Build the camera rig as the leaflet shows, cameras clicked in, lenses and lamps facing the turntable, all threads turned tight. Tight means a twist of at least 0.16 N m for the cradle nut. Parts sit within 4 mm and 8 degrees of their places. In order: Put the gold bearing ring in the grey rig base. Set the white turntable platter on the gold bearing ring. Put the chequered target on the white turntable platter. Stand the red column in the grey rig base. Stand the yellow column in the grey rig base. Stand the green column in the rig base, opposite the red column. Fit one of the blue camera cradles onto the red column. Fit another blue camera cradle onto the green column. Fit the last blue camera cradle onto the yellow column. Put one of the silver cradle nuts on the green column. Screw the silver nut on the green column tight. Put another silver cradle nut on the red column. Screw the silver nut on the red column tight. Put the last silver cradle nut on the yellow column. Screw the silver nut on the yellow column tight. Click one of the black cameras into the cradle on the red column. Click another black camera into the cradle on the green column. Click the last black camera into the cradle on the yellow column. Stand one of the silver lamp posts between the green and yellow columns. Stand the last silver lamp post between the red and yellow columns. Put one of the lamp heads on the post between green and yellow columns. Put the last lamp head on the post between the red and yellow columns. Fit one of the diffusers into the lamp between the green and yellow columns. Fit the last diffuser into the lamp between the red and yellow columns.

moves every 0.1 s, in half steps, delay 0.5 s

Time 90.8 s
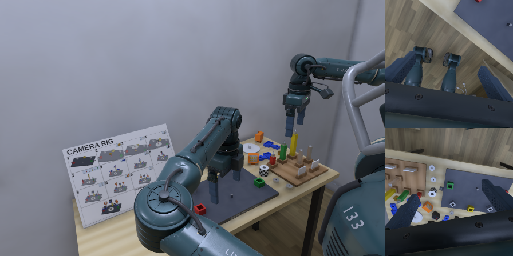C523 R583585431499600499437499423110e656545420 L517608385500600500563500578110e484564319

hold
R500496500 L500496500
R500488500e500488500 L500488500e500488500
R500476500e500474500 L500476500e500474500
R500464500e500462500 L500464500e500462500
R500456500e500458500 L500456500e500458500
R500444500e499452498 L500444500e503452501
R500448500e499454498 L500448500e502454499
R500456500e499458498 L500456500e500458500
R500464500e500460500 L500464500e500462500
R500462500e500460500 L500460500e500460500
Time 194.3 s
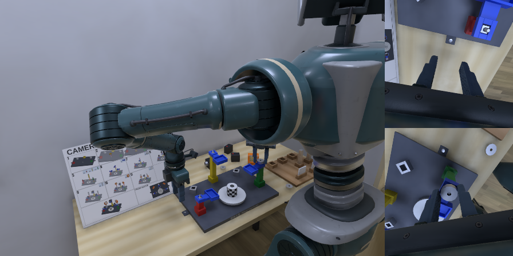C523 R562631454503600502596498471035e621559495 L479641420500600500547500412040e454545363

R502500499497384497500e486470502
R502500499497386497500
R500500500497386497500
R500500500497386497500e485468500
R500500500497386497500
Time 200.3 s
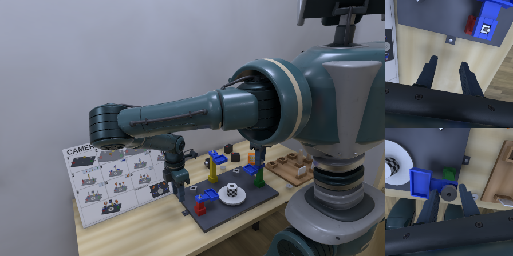C523 R562631454503600502555496584035e616550496 L479641420500600500547500412040e454545363

R502500499497384497500e483472497
R500500500497386497500
R500500500497386497500
R501500502497386497500
R501500502497384497500e482472493
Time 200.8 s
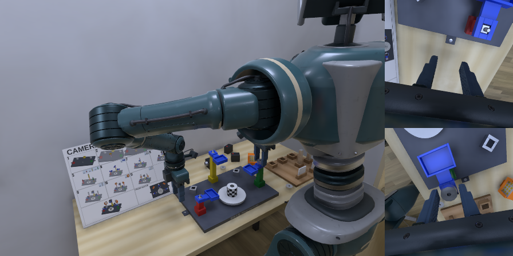C523 R562631454503600502456499590035e613543496 L479641420500600500547500412040e454545363

R500500500497386497500
R499500498497386497500
R502500499497386497500
R501498502497386497500
R500500500497386497500
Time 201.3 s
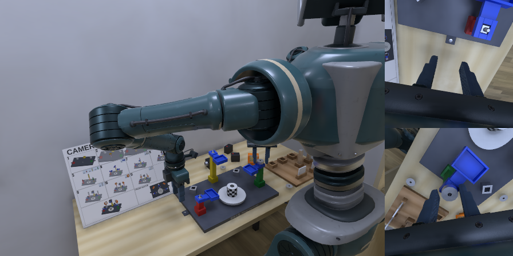C523 R562631454503600502400503507035e609537495 L479641420500600500547500412040e454545362

R500500500497394497500
R500500500499432498500
R500500500500472500500
hold
hold
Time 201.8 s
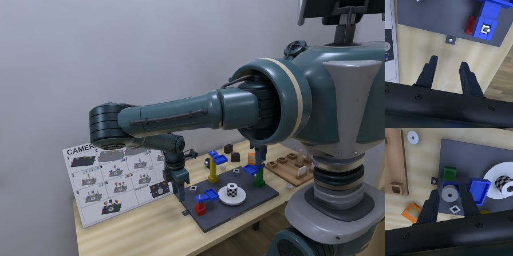C523 R562631454503600502452503413035e604530493 L479641420500600500547500412040e454545363

R500500500503548501487e503502503
R500500500503594501500
R500500500503614503500
R500500500503618503500e514520507
R500500500503618503500
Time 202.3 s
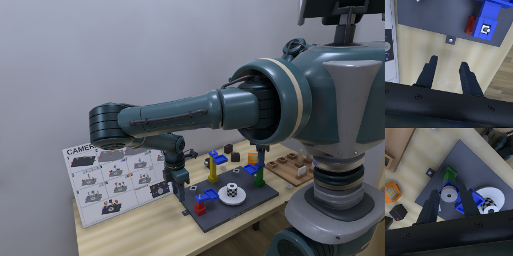C523 R562631454503600502481503402035e603529493 L479641420500600500547500412040e454545363

R500500500503616503494
R500500500504616505500e513522505
R498500501504618505500
R498500501503616503500e513520505
R498500501503618503500
